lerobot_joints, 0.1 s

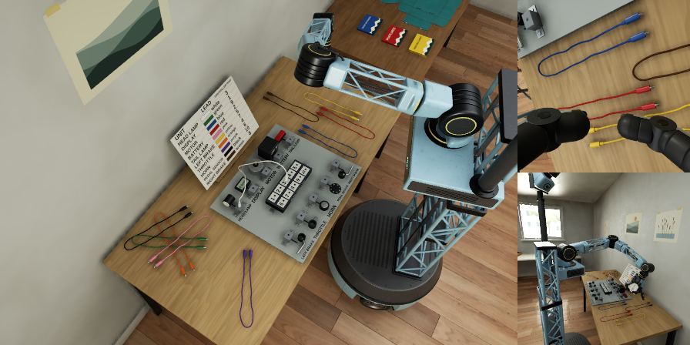R joints -4 80 -69 100 -109 -90 132, 525 -328 215, -20 38 -90, 70 -59 -40, 23, tips 0 -24 158, 30 125 157, 0 22 160, -30 123 159. Torso joints 743. Base. Camera 468 1057 1657, 13 -51 -85, -97 -26 0
{"j1.pos": -4.4, "j2.pos": 79.6, "j3.pos": -68.8, "j4.pos": 100.2, "j5.pos": -109.5, "j6.pos": -89.6, "j7.pos": 132.3, "grip.pos": 15, "thumb_x.pos": 0.0, "thumb_y.pos": -24.3, "thumb_z.pos": 157.9, "index_x.pos": 30.3, "index_y.pos": 124.6, "index_z.pos": 157.0, "middle_x.pos": 0.0, "middle_y.pos": 22.1, "middle_z.pos": 159.6, "ring_x.pos": -30.3, "ring_y.pos": 122.9, "ring_z.pos": 158.7, "t1.pos": 742.6, "forward.pos": 0.0, "left.pos": 0.0, "turn_left.pos": 0.0}

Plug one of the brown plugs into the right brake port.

{"j1.pos": -1.3, "j2.pos": 78.0, "j3.pos": -65.1, "j4.pos": 99.8, "j5.pos": -97.5, "j6.pos": -87.6, "j7.pos": 140.7, "grip.pos": 15, "thumb_x.pos": 0.0, "thumb_y.pos": -24.3, "thumb_z.pos": 158.2, "index_x.pos": 30.3, "index_y.pos": 124.8, "index_z.pos": 157.4, "middle_x.pos": 0.0, "middle_y.pos": 22.0, "middle_z.pos": 159.7, "ring_x.pos": -30.3, "ring_y.pos": 125.4, "ring_z.pos": 156.3, "t1.pos": 742.6, "forward.pos": 0.0, "left.pos": 0.0, "turn_left.pos": 0.0}
